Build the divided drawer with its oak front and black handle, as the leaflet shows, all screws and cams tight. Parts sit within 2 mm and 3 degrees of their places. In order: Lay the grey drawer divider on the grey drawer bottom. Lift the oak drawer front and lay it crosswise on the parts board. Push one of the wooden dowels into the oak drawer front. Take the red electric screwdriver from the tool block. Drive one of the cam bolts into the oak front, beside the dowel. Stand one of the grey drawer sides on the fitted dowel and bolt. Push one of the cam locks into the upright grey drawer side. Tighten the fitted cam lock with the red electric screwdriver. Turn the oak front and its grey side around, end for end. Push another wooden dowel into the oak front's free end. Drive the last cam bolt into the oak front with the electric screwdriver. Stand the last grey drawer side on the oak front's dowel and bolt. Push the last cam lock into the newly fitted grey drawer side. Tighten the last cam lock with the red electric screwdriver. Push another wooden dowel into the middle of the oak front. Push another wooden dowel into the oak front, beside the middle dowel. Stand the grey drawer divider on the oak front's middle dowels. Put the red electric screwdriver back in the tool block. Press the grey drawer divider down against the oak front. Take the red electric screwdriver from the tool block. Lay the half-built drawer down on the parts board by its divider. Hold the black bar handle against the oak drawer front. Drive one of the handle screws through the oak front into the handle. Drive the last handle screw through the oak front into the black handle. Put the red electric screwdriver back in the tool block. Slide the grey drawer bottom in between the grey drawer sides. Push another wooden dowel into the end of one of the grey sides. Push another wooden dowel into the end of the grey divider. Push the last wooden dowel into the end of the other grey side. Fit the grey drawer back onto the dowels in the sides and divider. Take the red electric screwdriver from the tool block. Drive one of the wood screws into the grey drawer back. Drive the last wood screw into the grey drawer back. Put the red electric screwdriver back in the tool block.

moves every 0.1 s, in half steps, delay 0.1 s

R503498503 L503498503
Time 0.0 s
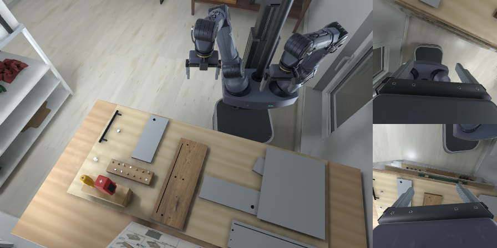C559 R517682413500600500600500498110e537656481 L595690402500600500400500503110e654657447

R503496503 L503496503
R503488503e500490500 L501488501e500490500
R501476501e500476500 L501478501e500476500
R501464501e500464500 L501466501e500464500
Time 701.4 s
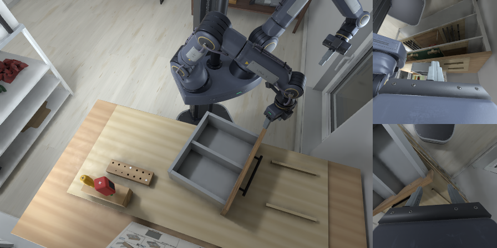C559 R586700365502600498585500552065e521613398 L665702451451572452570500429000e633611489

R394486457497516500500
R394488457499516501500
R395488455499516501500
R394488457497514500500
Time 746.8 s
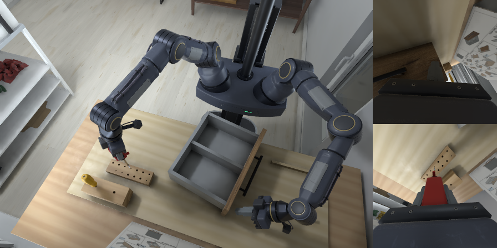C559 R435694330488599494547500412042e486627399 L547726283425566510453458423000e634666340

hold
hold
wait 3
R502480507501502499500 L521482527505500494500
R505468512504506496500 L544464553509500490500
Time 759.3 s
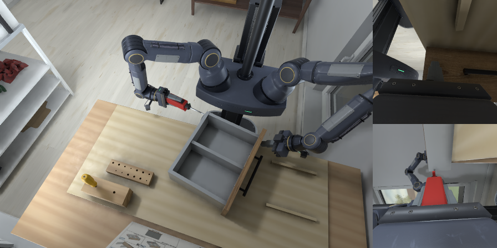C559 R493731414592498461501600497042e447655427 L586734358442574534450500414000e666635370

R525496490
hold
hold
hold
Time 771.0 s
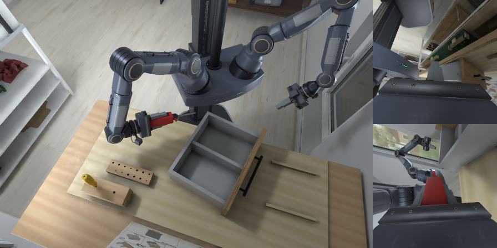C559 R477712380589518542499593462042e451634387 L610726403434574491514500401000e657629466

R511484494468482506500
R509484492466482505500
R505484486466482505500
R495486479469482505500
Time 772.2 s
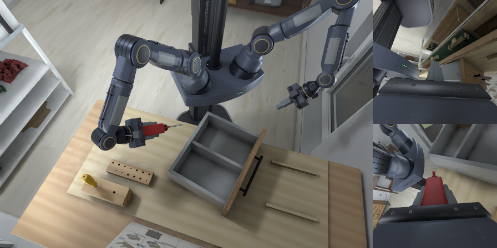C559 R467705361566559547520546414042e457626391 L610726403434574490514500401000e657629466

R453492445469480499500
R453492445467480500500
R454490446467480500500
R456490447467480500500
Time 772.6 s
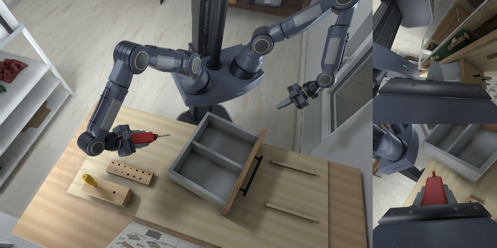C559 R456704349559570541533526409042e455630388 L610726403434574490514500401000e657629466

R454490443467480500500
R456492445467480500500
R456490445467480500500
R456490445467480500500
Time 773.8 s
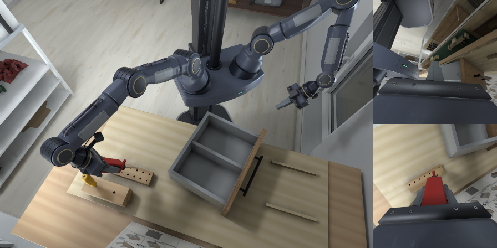C559 R432697317535593513573482434042e452646377 L610726403434574491514500401000e657629466

R487472470480478522500
R487470470479478524500
R487470470479478524500
R488470471480478525500
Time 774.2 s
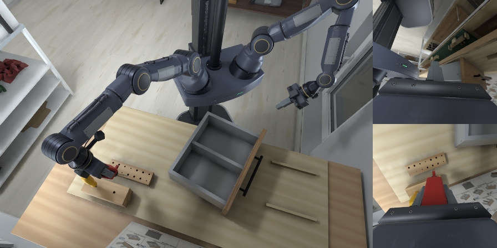C559 R428692310517598503586487450042e456642377 L610726403434574491514500401000e657629466

R488474471482478524500
R490476472481478521500
R492492479485484516500
R494508489491490510500
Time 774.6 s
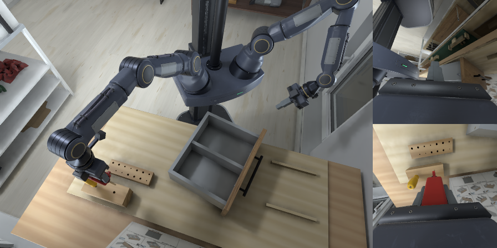C559 R426687303501600492594496466042e459636379 L610726403434574491514500401000e657629466

R498526496
R499534501
R500524503
R500506503497500500500
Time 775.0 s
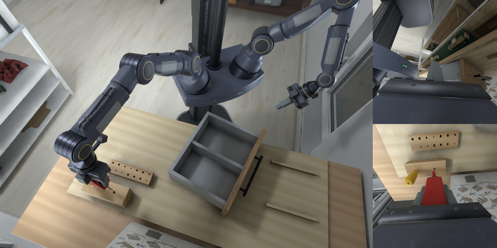C559 R425692302497599488595500470042e460634380 L610726403434574491514500401000e657629466

hold
hold
hold
hold
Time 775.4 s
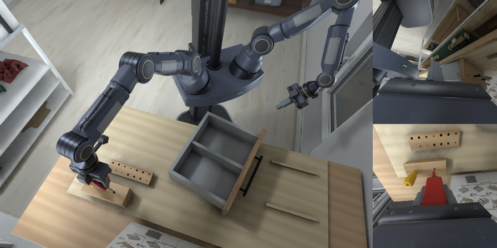C559 R425694301496599487595499470042e460633381 L610726403434574491514500401000e657629466

hold
hold
R503496503
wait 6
R501502501
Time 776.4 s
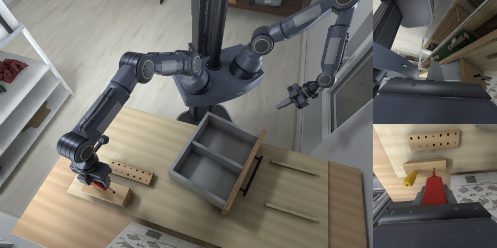C559 R425694301496599487595499470042e460633381 L610726403434574491514500401000e657629466

R503510500
R503514503500498500500
R503512503
R500512503
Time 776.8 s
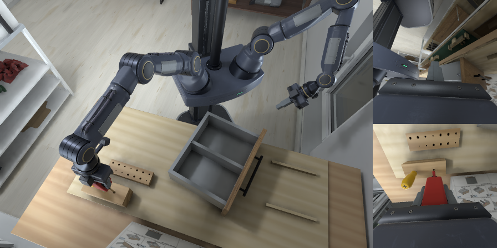C559 R425697301497599487596499471042e460634380 L610726403434574491514500401000e657629466

R500512503
R500508503
hold
hold
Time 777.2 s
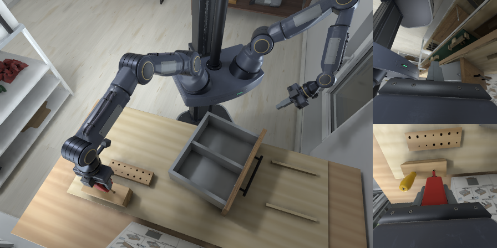C559 R425699301496599487596500471042e459634380 L610726403434574491514500401000e657629466

hold
R502516504e493504502
R502538504e490508499
R500552503
R501546501
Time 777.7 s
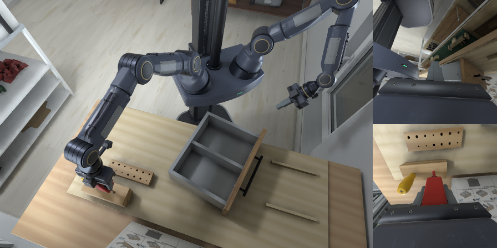C559 R425703301496599487596500471042e458635380 L610726403434574491514500401000e657629466

R501536501
R502524504
R502510504
hold
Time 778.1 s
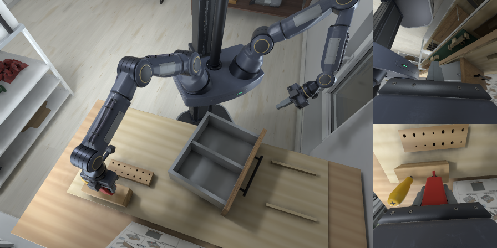C559 R425712301496599487596500471042e457637379 L610726403434574491514500401000e657629466

hold
hold
R501500501500500500523
hold
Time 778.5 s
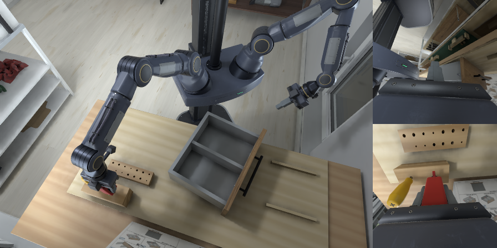C559 R425712301496599487596500471042e457636380 L610726403434574491514500401000e657629466

hold
hold
hold
hold
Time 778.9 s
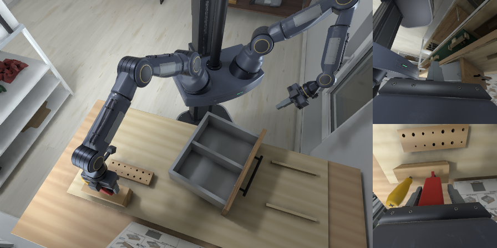C559 R425713301496599487596500471065e457637379 L610726403434574491514500401000e657629466

hold
R500498503
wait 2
R500488503 L502474510500500500540
R500474503 L505448518500500500540
R500452503 L507424528500500500540
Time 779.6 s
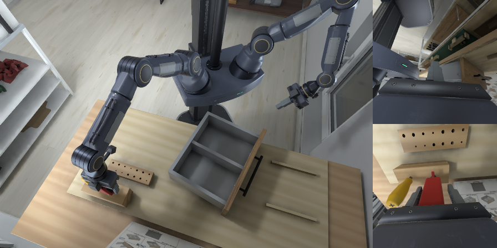C559 R425712301496599487596500471065e457636380 L610725404434574491514500401000e656628467

R500434503 L507418531500500500540
R500422503 L506422527500500500540
R502420504500500500515 L504436522499500501540
R504418514 L504462514499500501538
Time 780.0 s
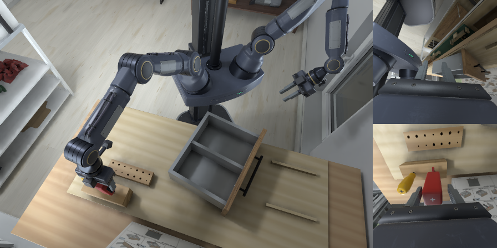C559 R425700301496599487596500471065e459634381 L612709409434575490514500401042e644616476

R509420526 L502486507
R511434536
R512452538
R507474525
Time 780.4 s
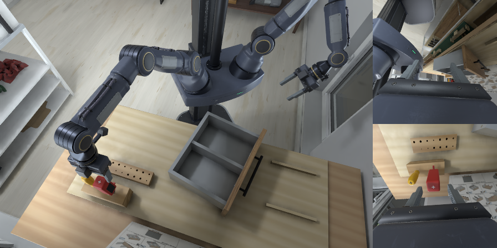C559 R427684305496599486596500471065e461628385 L612704410434574490514499401080e640613478

hold
R500500503
hold
hold
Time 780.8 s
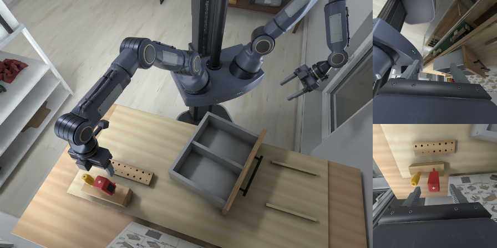C559 R428681308496599487596500471080e461625388 L612704410434574490514499401080e640613478

hold
hold
hold
hold
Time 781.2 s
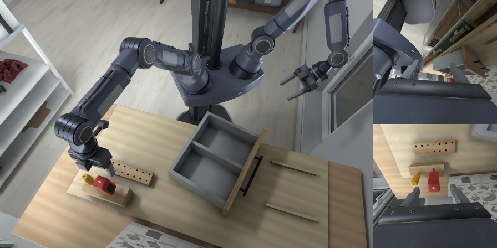C559 R428681308496599487596500471080e461625388 L612704410434574490514499401080e640613478

hold
hold
hold
hold
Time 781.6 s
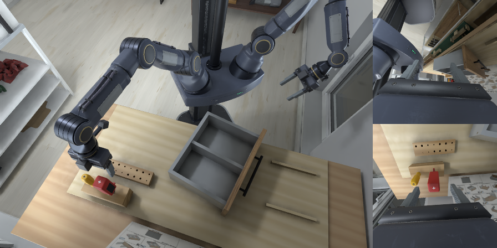C559 R428681308496599487596500471080e461625388 L612704410434574490514499401080e640613478

done
